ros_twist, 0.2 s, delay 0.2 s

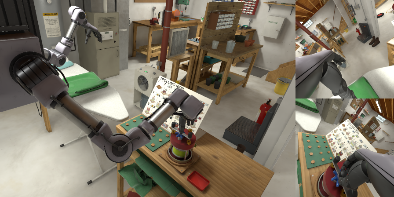R 549 -470 208, 0 0 -100, 80 60 0, 18, tips 15 29 124, 22 63 125, 5 62 126, -11 40 66, -27 37 59. L 593 424 416, 0 0 -100, -100 0 0, 96, tips 15 12 123, 26 -105 124, 5 -106 125, -16 -106 122, -40 -102 103. Base. Camera -107 -871 805, 61 61 -51, 73 -68 7

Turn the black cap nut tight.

right_twist: {linear: {x: 0.000, y: 0.000, z: 0.000}, angular: {x: 0.00, y: 0.00, z: -0.08}}
right_gripper: {position: 0.000}
right_thumb: {thumb_x: 0.001, thumb_y: 0.017, thumb_z: -0.007}
right_index: {index_x: 0.000, index_y: -0.014, index_z: -0.005}
right_middle: {middle_x: 0.000, middle_y: -0.013, middle_z: -0.006}
right_ring: {ring_x: 0.000, ring_y: 0.000, ring_z: -0.005}
right_little: {little_x: 0.000, little_y: 0.000, little_z: -0.006}
left_twist: {linear: {x: 0.000, y: 0.000, z: 0.000}, angular: {x: 0.00, y: 0.00, z: 0.00}}
left_gripper: {position: 0.096}
left_thumb: {thumb_x: 0.000, thumb_y: 0.000, thumb_z: 0.000}
left_index: {index_x: 0.000, index_y: 0.000, index_z: 0.000}
left_middle: {middle_x: 0.000, middle_y: 0.000, middle_z: 0.000}
left_ring: {ring_x: 0.000, ring_y: 0.000, ring_z: 0.000}
left_little: {little_x: 0.000, little_y: 0.000, little_z: 0.000}
cmd_vel: {linear: {x: 0.000, y: 0.000}, angular: {z: 0.00}}
